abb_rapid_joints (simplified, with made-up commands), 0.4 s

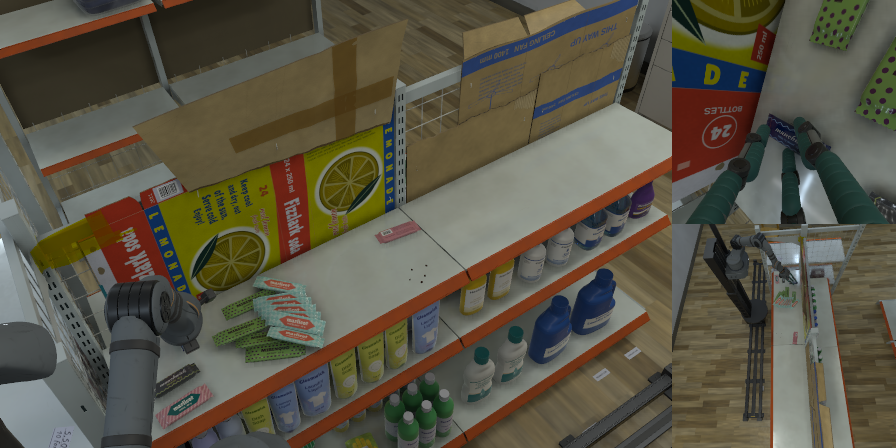R joints -76 105 62 90 98 19 78, 625 -43 23, 57 0 -82, -41 -87 -28, 36. Torso joints 868. Base. Camera -404 23 1227, 65 -33 -69, -52 -85 -7
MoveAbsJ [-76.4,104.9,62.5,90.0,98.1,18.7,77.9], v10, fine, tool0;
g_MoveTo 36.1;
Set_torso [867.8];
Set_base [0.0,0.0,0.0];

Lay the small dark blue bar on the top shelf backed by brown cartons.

MoveAbsJ [-74.2,103.4,57.8,94.2,96.0,18.8,79.4], v80, fine, tool0;
g_MoveTo 34.6;
